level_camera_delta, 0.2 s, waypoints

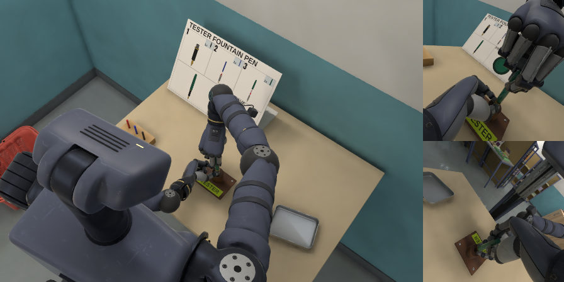R 17 1131 636, 0 100 0, -23 0 -97, 10, tips 16 35 124, 24 58 125, 7 61 125, -10 43 56, -22 42 51. L 10 1210 634, 84 50 23, 26 0 -97, 0, tips 15 -39 123, 16 -56 125, 7 -45 63, -10 -43 56, -22 -42 51. Base. Camera 1274, 0 85 53, 100 0 0

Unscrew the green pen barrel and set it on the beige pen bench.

R502500499500552500504t500498500i500502500m500502500r500500500l500500500 L503499499500499500500t509466481i508536479m500500500r500500500l500500500 B500500500
